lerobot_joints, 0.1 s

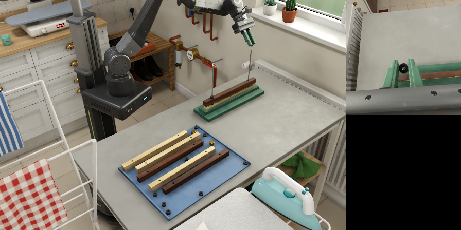R joints -55 47 62 -45 66 -89, 590 437 316, 63 -21 -75, -32 -95 0, 17. Torso joints 509. Base. Camera 1261 -1156 1146, -48 64 -60, 82 57 -4
{"j1.pos": -55.5, "j2.pos": 46.5, "j3.pos": 61.9, "j4.pos": -44.5, "j5.pos": 65.8, "j6.pos": -88.8, "grip.pos": 15, "t1.pos": 508.9, "forward.pos": 0.0, "left.pos": 0.0, "turn_left.pos": 0.0}

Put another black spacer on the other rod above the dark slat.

{"j1.pos": -55.3, "j2.pos": 46.9, "j3.pos": 62.1, "j4.pos": -44.7, "j5.pos": 65.3, "j6.pos": -88.4, "grip.pos": 0, "t1.pos": 508.9, "forward.pos": -0.2, "left.pos": 0.3, "turn_left.pos": 0.0}
